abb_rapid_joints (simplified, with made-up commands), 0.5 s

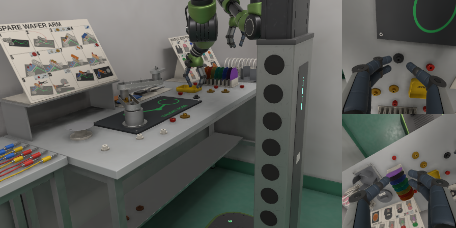R joints 40 -14 131 -38 -100 -122, 261 -462 231, 0 0 -100, 36 93 0, 39, tips 0 -29 145, 12 28 146, -12 28 147. L joints -63 14 72 -38 -71 -109, 363 -197 67, 1 1 -100, 100 0 1, 31, tips 0 25 146, 12 -23 146, -12 -24 147. Torso joints 816. Base. Camera -429 1112 403, 56 -77 -30, -82 -57 -6
T_ROB_R: MoveAbsJ [40.1,-13.8,131.3,-38.3,-99.8,-121.6], v10, fine, tool0;
T_ROB_R: g_MoveTo 39.3;
T_ROB_R: Set_thumb [0.0,-28.7,145.0];
T_ROB_R: Set_index [11.5,27.5,146.4];
T_ROB_R: Set_middle [-11.5,27.9,146.8];
T_ROB_L: MoveAbsJ [-63.4,14.3,72.0,-38.2,-70.6,-108.7], v10, fine, tool0;
T_ROB_L: g_MoveTo 31.0;
T_ROB_L: Set_thumb [0.0,24.6,145.7];
T_ROB_L: Set_index [11.5,-23.4,146.4];
T_ROB_L: Set_middle [-11.5,-23.6,146.6];
Set_torso [815.8];
Set_base [0.0,0.0,0.0];

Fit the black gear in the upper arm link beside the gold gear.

T_ROB_R: g_MoveTo 39.4;
T_ROB_R: Set_index [11.5,27.5,146.3];
T_ROB_R: Set_middle [-11.5,28.0,146.7];
T_ROB_L: MoveAbsJ [-63.8,15.3,69.2,-38.3,-68.6,-107.7], v30, fine, tool0;
T_ROB_L: g_MoveTo 31.5;
T_ROB_L: Set_thumb [0.0,24.5,145.7];
T_ROB_L: Set_index [11.5,-23.7,146.6];
T_ROB_L: Set_middle [-11.5,-24.0,146.5];
Set_base [0.1,0.0,0.0];
